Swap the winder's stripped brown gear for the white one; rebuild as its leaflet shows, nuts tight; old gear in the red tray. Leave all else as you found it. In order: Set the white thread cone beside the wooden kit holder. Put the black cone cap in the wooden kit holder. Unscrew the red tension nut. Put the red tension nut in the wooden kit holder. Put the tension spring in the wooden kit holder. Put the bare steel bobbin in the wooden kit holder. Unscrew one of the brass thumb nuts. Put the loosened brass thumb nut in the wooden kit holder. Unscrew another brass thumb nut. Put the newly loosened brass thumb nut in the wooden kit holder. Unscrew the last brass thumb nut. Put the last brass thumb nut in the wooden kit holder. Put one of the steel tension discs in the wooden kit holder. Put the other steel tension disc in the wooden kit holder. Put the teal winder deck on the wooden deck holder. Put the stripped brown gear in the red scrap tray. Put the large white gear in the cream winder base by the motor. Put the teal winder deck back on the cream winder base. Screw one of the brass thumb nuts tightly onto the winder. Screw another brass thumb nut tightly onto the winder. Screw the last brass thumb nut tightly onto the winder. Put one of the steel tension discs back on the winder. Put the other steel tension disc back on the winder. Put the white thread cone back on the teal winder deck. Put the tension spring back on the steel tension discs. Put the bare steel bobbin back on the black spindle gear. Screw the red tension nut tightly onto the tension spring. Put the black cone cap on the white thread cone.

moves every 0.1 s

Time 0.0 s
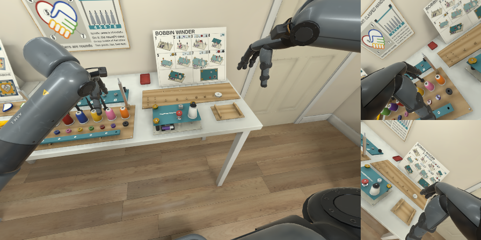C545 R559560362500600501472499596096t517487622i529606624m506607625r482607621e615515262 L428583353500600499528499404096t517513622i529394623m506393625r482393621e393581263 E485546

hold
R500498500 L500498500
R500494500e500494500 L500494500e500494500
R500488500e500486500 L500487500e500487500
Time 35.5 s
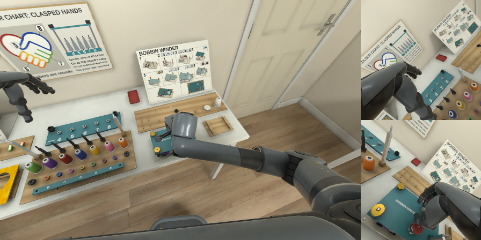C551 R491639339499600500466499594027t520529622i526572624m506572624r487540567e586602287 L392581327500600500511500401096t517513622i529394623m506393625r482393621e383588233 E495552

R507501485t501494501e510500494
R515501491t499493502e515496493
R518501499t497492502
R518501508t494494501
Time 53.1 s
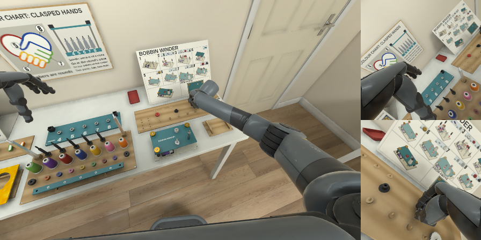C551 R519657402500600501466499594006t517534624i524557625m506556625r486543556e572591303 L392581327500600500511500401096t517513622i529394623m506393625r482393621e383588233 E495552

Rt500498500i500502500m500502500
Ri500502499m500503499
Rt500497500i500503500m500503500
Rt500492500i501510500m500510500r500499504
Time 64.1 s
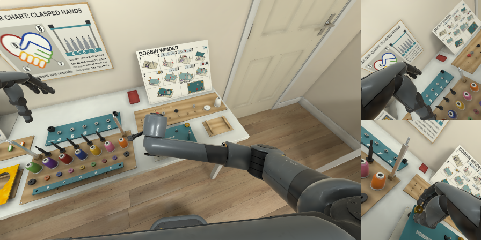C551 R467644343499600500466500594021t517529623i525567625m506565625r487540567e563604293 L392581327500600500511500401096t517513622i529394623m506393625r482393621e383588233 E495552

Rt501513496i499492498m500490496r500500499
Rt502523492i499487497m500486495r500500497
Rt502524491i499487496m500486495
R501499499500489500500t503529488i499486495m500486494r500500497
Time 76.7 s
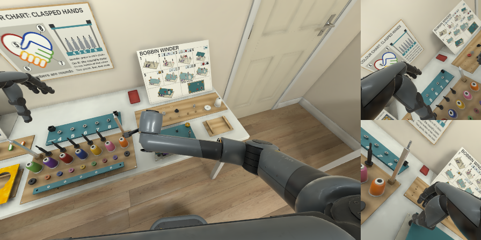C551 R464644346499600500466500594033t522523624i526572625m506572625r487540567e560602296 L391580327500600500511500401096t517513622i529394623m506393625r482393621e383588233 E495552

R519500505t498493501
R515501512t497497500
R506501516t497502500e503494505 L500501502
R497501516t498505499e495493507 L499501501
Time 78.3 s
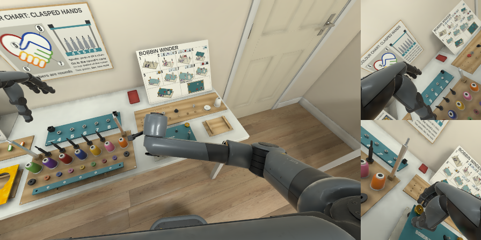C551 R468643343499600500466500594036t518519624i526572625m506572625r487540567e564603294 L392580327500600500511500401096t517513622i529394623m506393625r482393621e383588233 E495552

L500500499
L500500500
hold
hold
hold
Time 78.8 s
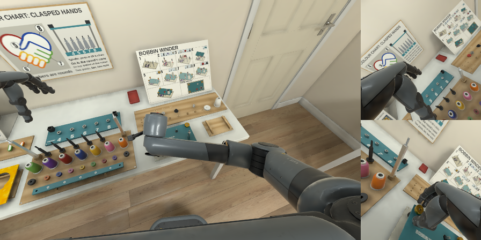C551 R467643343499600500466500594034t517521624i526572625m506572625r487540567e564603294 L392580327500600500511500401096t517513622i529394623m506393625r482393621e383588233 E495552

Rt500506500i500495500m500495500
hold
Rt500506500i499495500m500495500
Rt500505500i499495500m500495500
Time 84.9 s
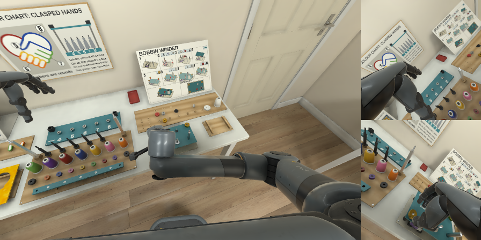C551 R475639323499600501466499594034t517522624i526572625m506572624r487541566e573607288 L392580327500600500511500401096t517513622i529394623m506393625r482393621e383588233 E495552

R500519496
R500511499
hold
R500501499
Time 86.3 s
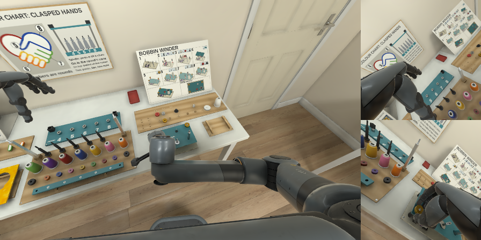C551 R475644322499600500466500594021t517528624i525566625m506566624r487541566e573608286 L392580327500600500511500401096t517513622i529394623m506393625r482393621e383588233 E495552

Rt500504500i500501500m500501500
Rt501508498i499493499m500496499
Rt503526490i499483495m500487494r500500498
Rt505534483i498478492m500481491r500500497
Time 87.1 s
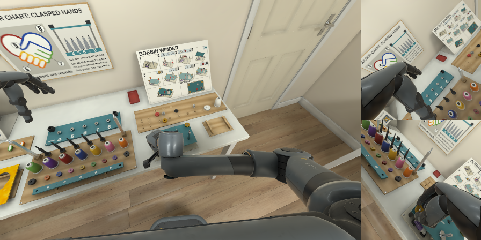C551 R475644322500600501434499575015t516532623i525564624m506564624r487541562e581601290 L392580327500600500511500401096t517513622i529394623m506393625r482393621e383588233 E495552

R502500501499454500500t507542476i498474489m500478488r500500497
R502501501499454500500t508545473i498473488m500476487
R502500502500465500500r500501497e504462525
R501500502500483500500
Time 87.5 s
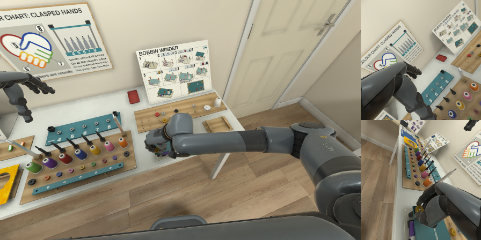C551 R475644322499600501402499521014t516533623i525564624m506564624r487541559e587585301 L392581327500600500511500401096t517513622i529394623m506393625r482393621e383588233 E495552

Rr500501498
hold
hold
Rt504525490i499486496m500487495
Rt500501500i500499500m500499500r500500501
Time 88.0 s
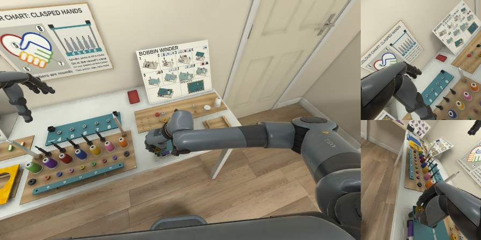C551 R475644322499600500401499517015t516532623i525564625m506564624r487542557e587583302 L392580327500600500511500401096t517513622i529394623m506393625r482393621e383588233 E495552

Rt500499500i500501500m500501500
Rt500499500i500501500m500502500
Rt500499499i500501499
Rt500498499i500502499m500502499
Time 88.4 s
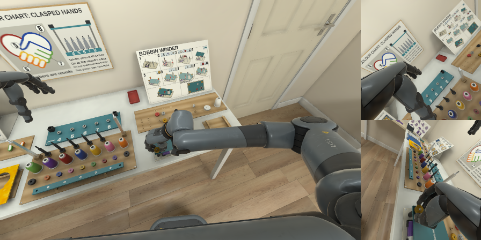C551 R475644322499600500402499517021t516529623i525567625m506566624r487542558e587583302 L392580327500600500511500401096t517513622i529394623m506393625r482393621e383588233 E495552

Rt500490500i501508500m500508500r500499503
Rt500491501i501508500r500499505
Rt501494501i500505500m500504501r500499506
Ri500499500r500499505
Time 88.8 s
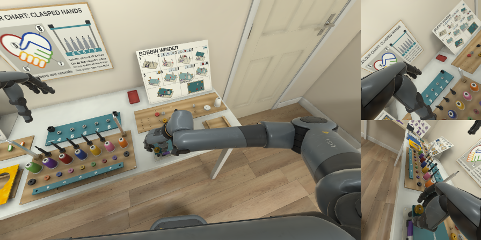C551 R475644322500600500402499517036t516521623i526574624m506573625r487541563e587583302 L392580327500600500511500401096t517513622i529394623m506393625r482393621e383588233 E495552

R500500499500510500500m500499500r500500504
R500500499500529500500
R499499499500542500500t500501500
R499499498501546501500
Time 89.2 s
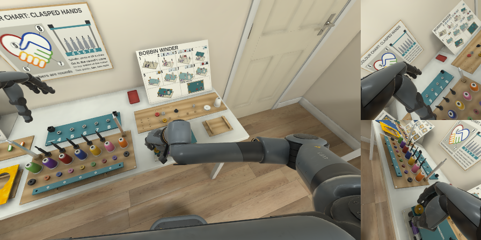C551 R475644322500600499419500559034t517521624i526572625m506572625r487541566e585593295 L392580327500600500511500401096t517513622i529394623m506393625r482393621e383588233 E495552

R498499499501546500500
R498500500501546500500e468531482
R498500503501536500500
R496500509501518500500
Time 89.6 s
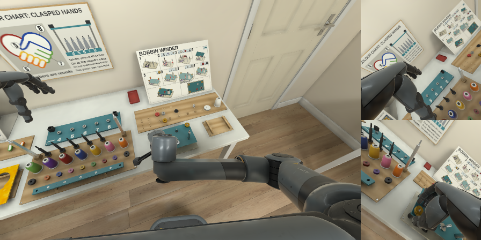C551 R475644323499600500465500594034t517522624i526572625m506572625r487541566e575607287 L392581327500600500511500401096t517513622i529394623m506393625r482393621e383588233 E495552

R499500513
R506500514500500499500
R508500515
R502500517t499507499
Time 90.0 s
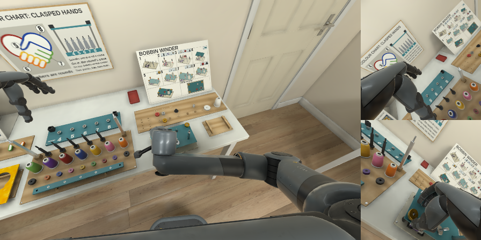C551 R476644329500600500466500594041t516515624i526572625m506572625r487541566e573606288 L391580327500600500511500401096t517513622i529394623m506393625r482393621e383588233 E495552

R493500516t500509499
R485499511t502511499
R481499501t505511499
R482499491t507507500
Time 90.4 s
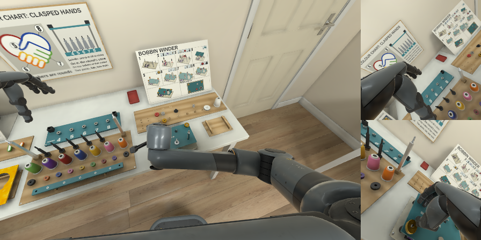C551 R471644332500600500466500594028t513528622i526572625m506572625r487541566e569606290 L391581327500600499511499401096t517513622i529394623m506393625r482393621e383588232 E495552

R487499484t508502501e493502500
R498500482t505497501 L499499498
R508500485t502495501 L501499499
R515501492t500493501
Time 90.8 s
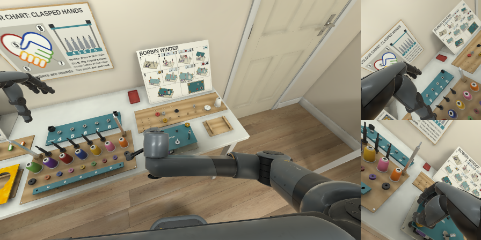C551 R471644326499600500466500594026t523529623i526572625m506572625r487541566e569607289 L392580327500600500511500401096t517513622i529394623m506393625r482393621e383588233 E495552

R518501500t497491501
R518501508t494491501
R514501516t493495500 L502500501
R505500519t492502500
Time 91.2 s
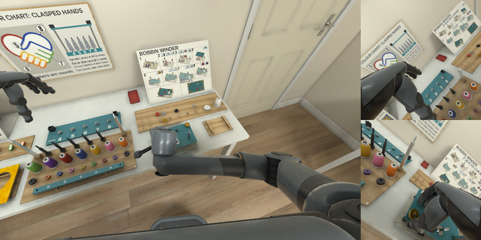C551 R476644329499600500466500594043t519512624i526572625m506572625r487541566e573606288 L392580328500600500511500401096t517513622i529394623m506393625r482393621e383588233 E495552

R495500517t494507499
R485500511t497510499 L498501501
R481499502t501512499
R481498492t506511500e486500504
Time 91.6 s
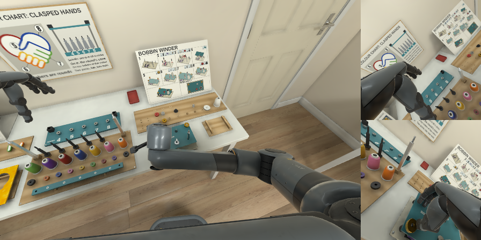C551 R471644332500600500466500594034t506522622i526572625m506572625r487541566e569606290 L391580327500600499511499401096t517513622i529394623m506393625r482393621e383588233 E495552

R486499485t510507501
R492499480t511501501 L498499498
R503500481t509493502 L498499497
R513501488t505487503
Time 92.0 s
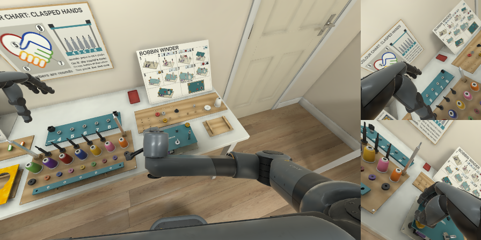C551 R471644326499600500466500594021t521534621i526572625m506572625r487541566e569607289 L391581327500600500511499401096t517513622i529394623m506393625r482393621e384588233 E495552

R520501498t501484503 L503499500
R520502508t497485502
R515502516t495488501 L503499502
R505501519t494497500
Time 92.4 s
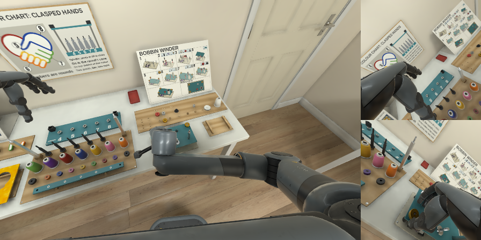C551 R476644329499600500466500594045t522510624i526572625m506572625r487541566e573606288 L392580328500600500511500401096t517513622i529394623m506393625r482393621e383588233 E495552

R495500517t494504500
R486499511t494511500 L499501501
R481499503t498516500e485498507 L498501500
R480499495t504520500
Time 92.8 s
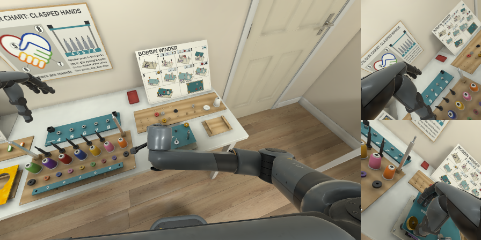C551 R471645331501600500466500594050t504506622i526572625m506572625r487541566e569605291 L391580327500600500511500401096t517513622i529394623m506393625r482393621e382588233 E495552

R484498489t511523500 L497501500
R489498484t516525500
R496499485t519526499 L495502499
R505498493t520527498
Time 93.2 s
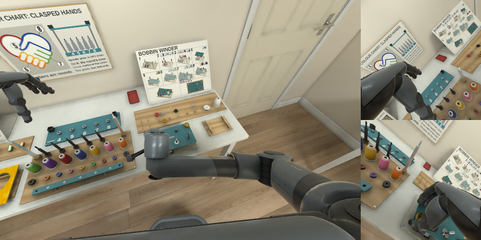C551 R471644325500600500465500594036t516519624i526572625m506572625r487541566e569607289 L391580327500600500511500401096t517513622i529394623m506393625r482393621e383588233 E495552

R513499503t513523496
R516500511 L503500503
R513500518
R507499522t495513497 L503500503
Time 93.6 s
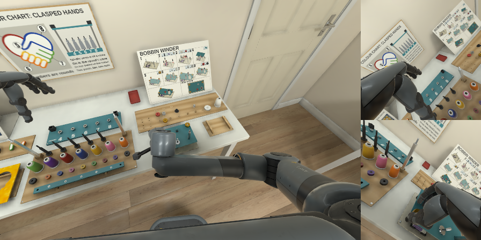C551 R475644327499600499465500594035t533521624i526572625m506572625r487541566e573607289 L392580328500600500511500401096t517513622i529394623m506393625r482393621e383588234 E495552

R500499523t490514497
R493500520t487518496
R491500514t486521496e488497508 L502501505
R492501501t486513497e491499505
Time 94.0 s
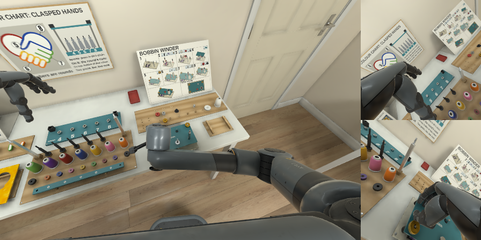C551 R471644331500600500467500594020t520535620i526572625m506572625r487541566e569605290 L392581328500600499511499401096t517513622i529394623m506393625r482393621e383588232 E495552

R492499488t494494502e494502499
R497499482t498487503e500503496 L499498495
R505499484t499486503 L498499496
R513501490t499484503 L499500499
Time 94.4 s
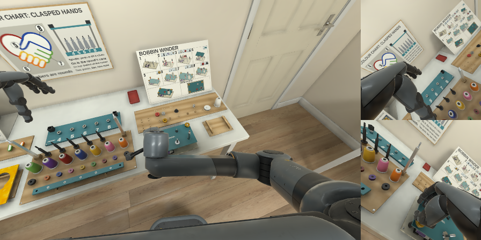C551 R471643326499600500466499594022t521533621i526572625m506572625r487541566e569606289 L392581327500600500511500401096t517513622i529394623m506393625r482393621e384588233 E495552

R519502499t496482503 L501500500
R521503508t493483502 L503499500
R516502516t491490500
R503500519t493498499
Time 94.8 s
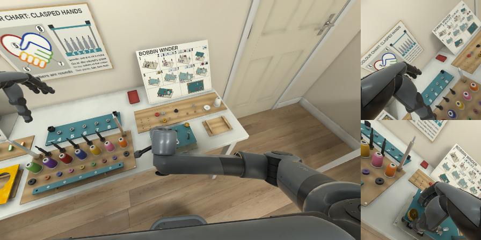C551 R475644329499600500466500594042t515513624i526572625m506572625r487541566e573606289 L391580327500600500511500401096t517513622i529394623m506393625r482393621e382588233 E495552

R493500515t497501500
R485500508t499504500
R483499500t503507500
R482499491t508511501
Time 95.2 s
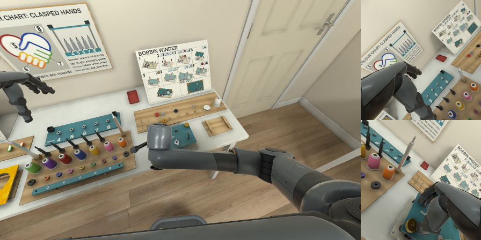C551 R471644332501600500466500594043t503512622i526572625m506572625r487541566e569605290 L391580327500600500511500401096t517513622i529394623m506393625r482393621e382588233 E495552

R485499485t513512501
R491500481t514510501e498503497 L496501499
R497501479t519502502e505503495
R504500482t522496503e509503494
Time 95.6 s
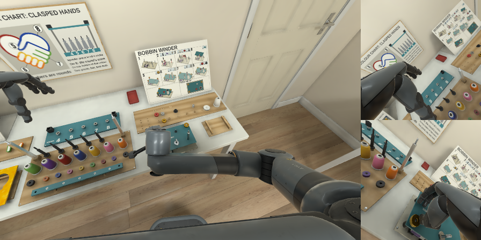C551 R472644327501600501465499594020t506535620i526572625m506572625r487541566e569606289 L391581327500600499511499401096t517513622i529394623m506393625r482393621e382588232 E495552

R505500482t522490503
R502498478t520484504
R497498477t517479504
R494499485t516482502
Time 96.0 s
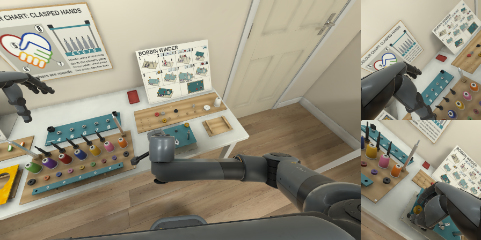C551 R474643322499600500465500594035t527521624i526572625m506572625r487541566e573607288 L391580327500600500511500401096t517513622i529394623m506393625r482393621e383588233 E495552

Rt498495500 L499501500
R501501502t490502500
R504501502t490504500 L504500503
L503499501
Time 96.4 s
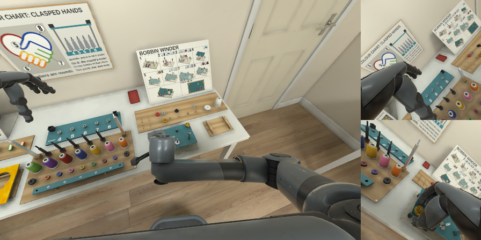C551 R475644322499600500466500594035t518520624i526572625m506572625r487541566e573607287 L392580327500600499511499401096t517513622i529394623m506393625r482393621e383588232 E495552

Rt498502500
Rt499501500
L499500500
R499501504 L500500500
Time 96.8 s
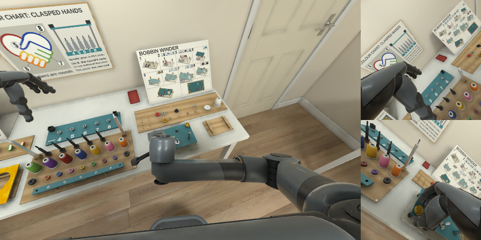C551 R475644322500600500466500594034t517521624i526572625m506572625r487541566e574607287 L392580328500600500511500401096t517513622i529394623m506393625r482393621e383588233 E495552

R497502509 L500500499
R499502512
R505500513
R507500515 L499500500
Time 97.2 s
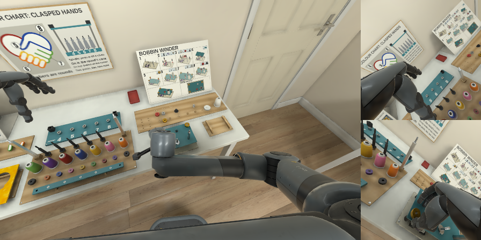C551 R475644327500600500466500594040t517516624i526572625m506572625r487541566e573606288 L392580327500600500511500401096t517513622i529394623m506393625r482393621e383588233 E495552

R502500518t500506499
R494500516t500509499
R485499510t502511499
R481499501t505511499e485499506
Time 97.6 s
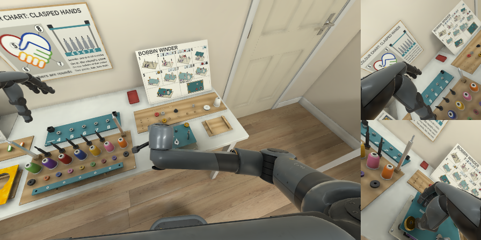C551 R472644332500600500466500594034t511521623i526572625m506572625r487541566e570605290 L391580327500600499511500401096t517513622i529394623m506393625r482393621e382588233 E495552

R481499491t507507499e487500503
R486499484t509503500
R497500481t506497501
R508500485t502495502
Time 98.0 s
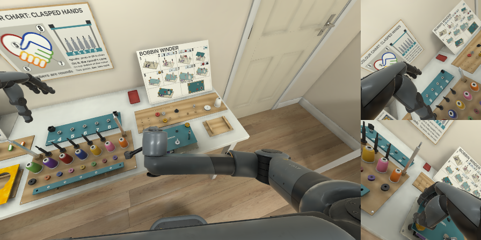C551 R470644326500600500466500594028t521528622i526572625m506572625r487541566e568606290 L392581327500600500511500401096t517513622i529394623m506393625r482393621e384588233 E495552

R515500492t500494501 L502499500
R517501500t497493501
R517501508t494493501
R514501515t493497500 L502500501
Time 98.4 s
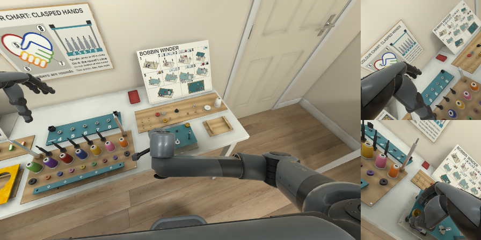C551 R475644327499600500466500594041t521515624i526572625m506572625r487541566e573606289 L392581327500600500511500401096t517513622i529394623m506393625r482393621e383588233 E495552

R505500519t492503500 L502500502
R495500518t494508499
R485500512t498511499 L498501501
R481499502t502512499e485499507
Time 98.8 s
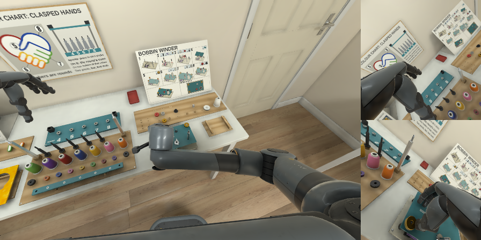C551 R472645332500600500466500594036t509520623i526572625m506572625r487541566e570605290 L391580327500600500511500401096t517513622i529394623m506393625r482393621e383588233 E495552

R481498492t505509500e487500504
R486499484t509504500 L499499498
R495499480t509497501 L499499497
R506500483t506493502
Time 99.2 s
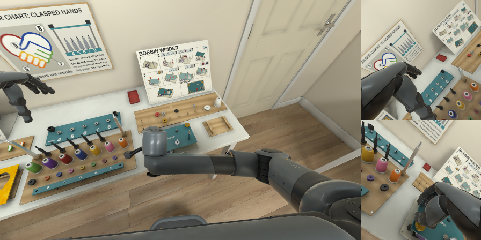C551 R469644326499600500466500594023t519532622i526572625m506572625r487541566e568606290 L392581327500600500511500401096t517513622i529394623m506393625r482393621e384588233 E495552

R515501490t502489502
R519502499t499488502 L503499501
R518502509t495489501
R513501516t494493501 L502500502
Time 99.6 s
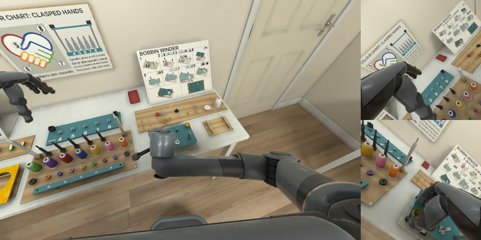C551 R475644327499600500466500594042t522514624i526572625m506572625r487541566e573606289 L392580327500600500511500401096t517513622i529394623m506393625r482393621e383588233 E495552

R504500519t493501500
R495500517t494506500
R485500511t497511499 L498500501
R481499502t501514499e485499507
